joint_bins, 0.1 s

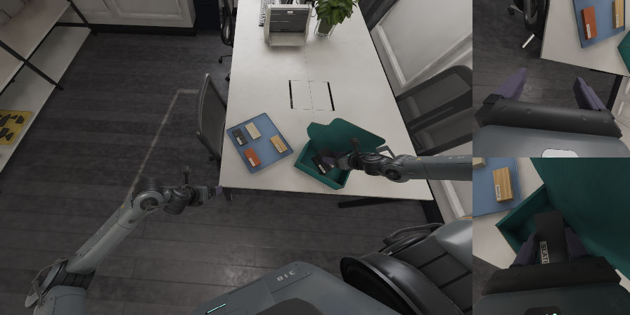R joints -28 103 -44 103 16 -3 -88, 324 -569 113, 54 7 -84, 12 -99 0, 54. L joints 38 38 -61 120 -71 -37 -56, 370 47 173, 19 -41 -89, -38 -87 31, 94. Torso joints 497. Base. Camera 213 -20 854, 35 -13 -93, -35 -94 0

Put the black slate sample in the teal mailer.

128 128 127 128 129 128 128 121 128 128 128 128 128 128 128 255 128 128 128 128
